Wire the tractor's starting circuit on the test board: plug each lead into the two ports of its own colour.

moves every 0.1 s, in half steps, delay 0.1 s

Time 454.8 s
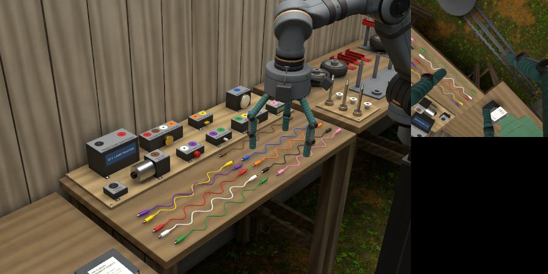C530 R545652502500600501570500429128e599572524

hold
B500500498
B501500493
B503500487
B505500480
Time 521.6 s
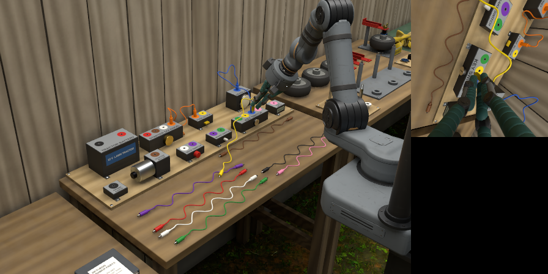C530 R547705664455583534415473455009e591601597

R469514529500500503500
R476512519
R483506509
hold
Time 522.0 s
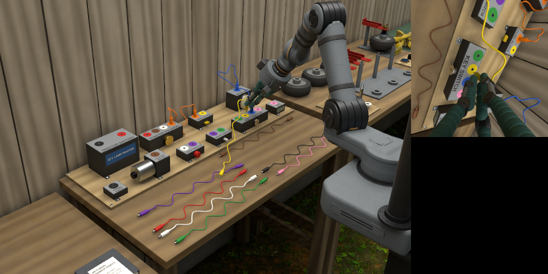C530 R542708670454582534415471456009e588605603

hold
hold
R500510497
R501516499499500499500
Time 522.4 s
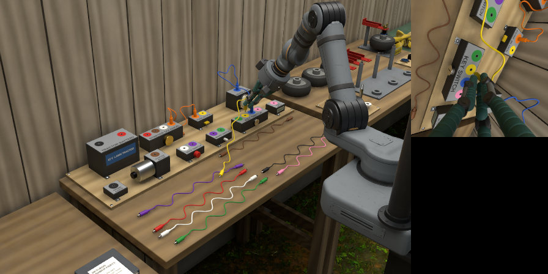C530 R542708670454582534415471455009e588606604

R500516500
R500512500499498499500
R500510500
R500510500499500499500
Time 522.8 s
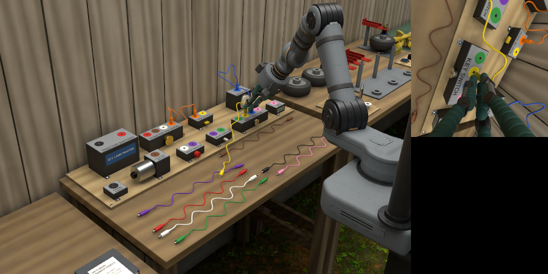C530 R542711670455583533415472455009e587607605

R500514500
R500518500499500499500
R500524497
R500528497497500497500
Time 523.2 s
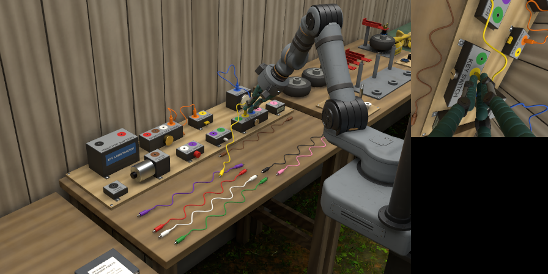C530 R542713670454582533415471455009e587608607

R500534497496500496500
R499532499494500494500
R501532496
hold
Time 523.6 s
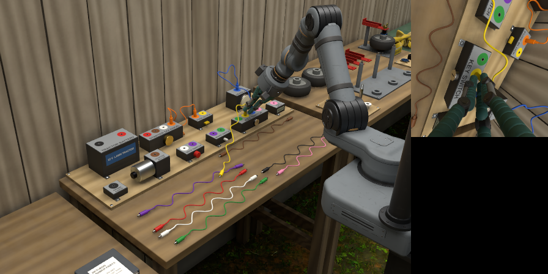C530 R542714670454582534415471455009e586609608

R500522497496500496500
R499512499497500497500
R499504499
R499498499
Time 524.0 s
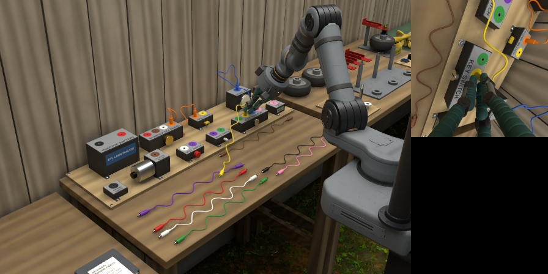C530 R542714670455583533415471456008e586609607

hold
hold
R499498499501498501512
hold
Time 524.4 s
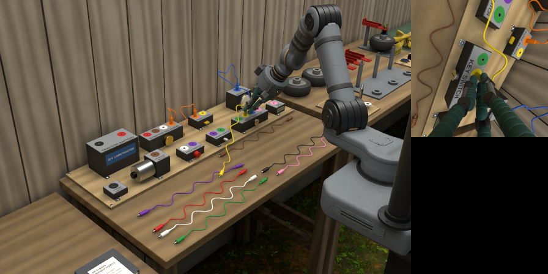C530 R542714670455583533415472456009e586609607

R499498499500500500500
hold
R501498501
R510488496
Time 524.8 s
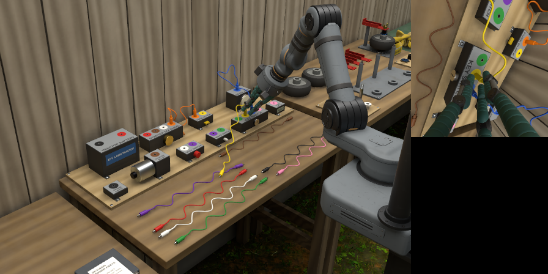C530 R542713670455583533415472455021e586608607

R520476486
R531466477497502500500
R534460471491504497500
R522466460480510495500
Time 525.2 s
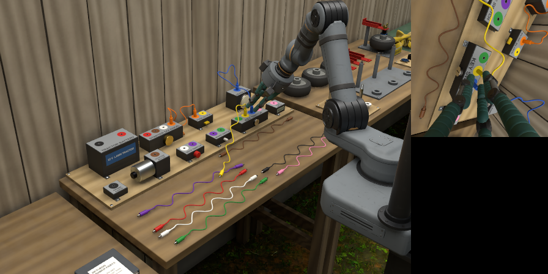C530 R547707666456584532415471457021e589605603

R512476450470516490500
R499488438460522486500
R488500427455526483500
R479510421452528481500
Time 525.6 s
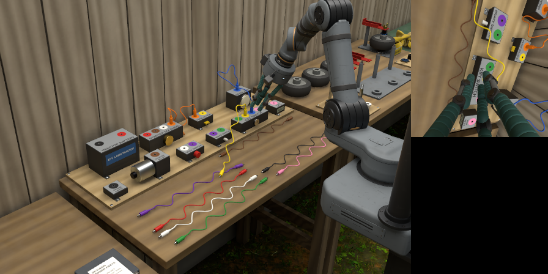C530 R548702654465592517408470475021e590601596

R472516422452530481500
R468518421450530482500
R467518423450528482500
R467518425452528484500
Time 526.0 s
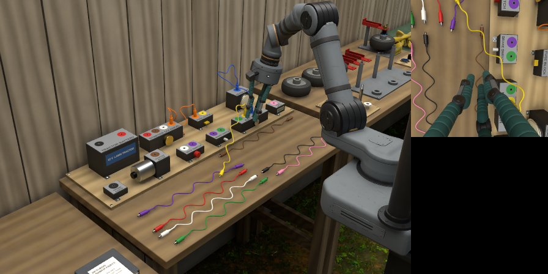C530 R542705637479597488402480506021e581604598

R467520425452528484500
R467520425450528485500
R468518427452528486500
R470518428453528485500
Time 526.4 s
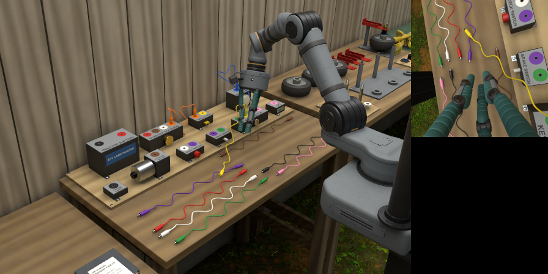C530 R535709621485589457405499531021e572614606

R468520427452528484500
R470524428452528486500
R471528432453528485500
R477530444459524488500
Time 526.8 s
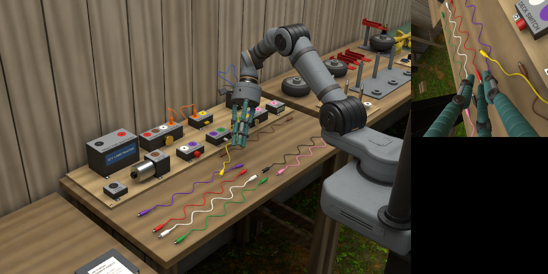C530 R528714605483571432415525547021e566626614

R483532455466520489500
R490528470479514493500
R494524483491506497500
R498514490
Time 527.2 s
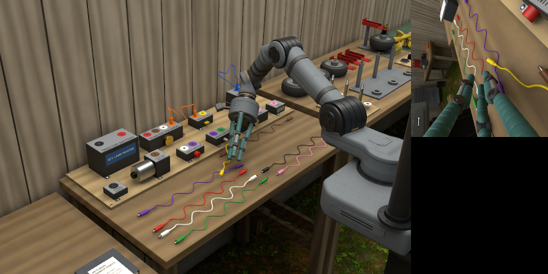C530 R525721597479556420424542549021e563638619

hold
R500500500
hold
hold
R492504500500502500500
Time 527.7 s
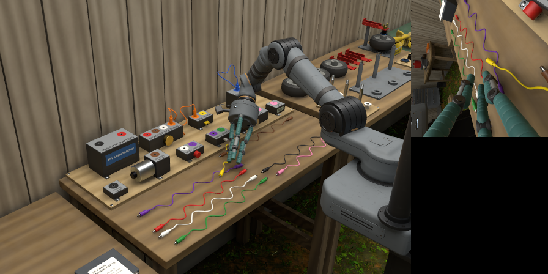C530 R525722596479556420424542550021e562639619

R482508499500504500500
R473512496500506500500
R466514495500508500500
R469518495500508500500
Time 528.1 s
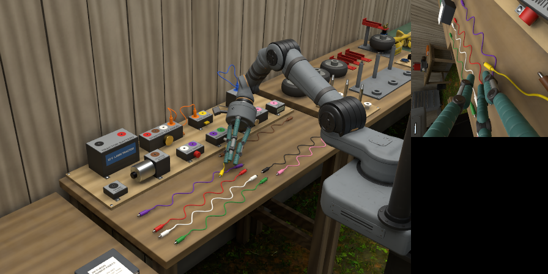C530 R521723595477556421425542552021e561640618

R476524496501506501500
R489522497
R496518499
R499512499
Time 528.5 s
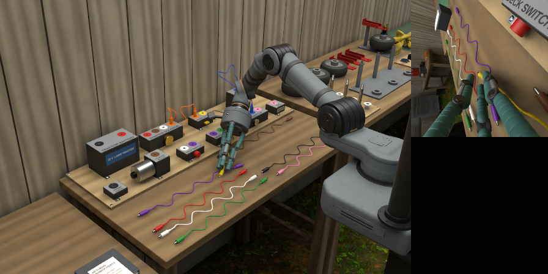C530 R516728594473556422427542554021e558644618

R499510499
hold
hold
R499506499
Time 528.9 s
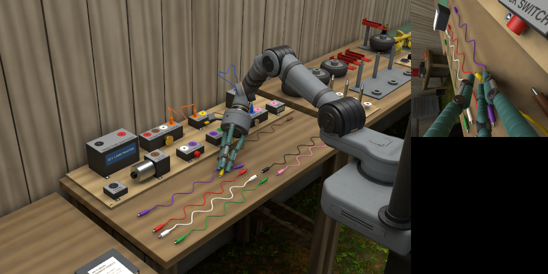C530 R516729594473556422427542555020e558645618

hold
hold
R497502500
R497500500
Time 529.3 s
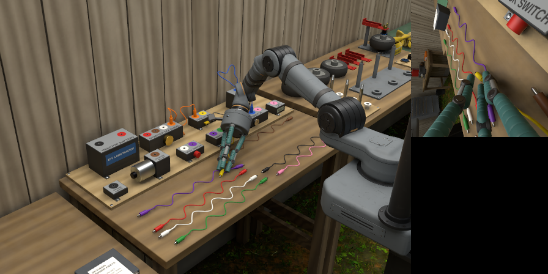C530 R516729594473556422427542555020e558645618

R497500500
R499502501
R499508501
R499512501
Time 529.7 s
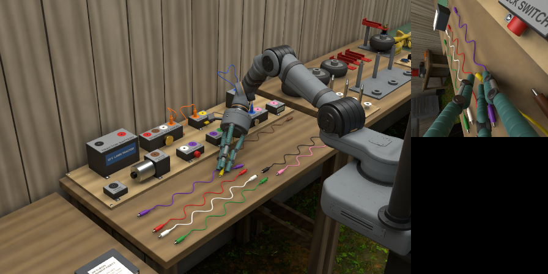C530 R516729594473556422427542555021e558645618

R499512501500500500490
R497512500503500500490
R497512500503500500490
R496508501501500501492
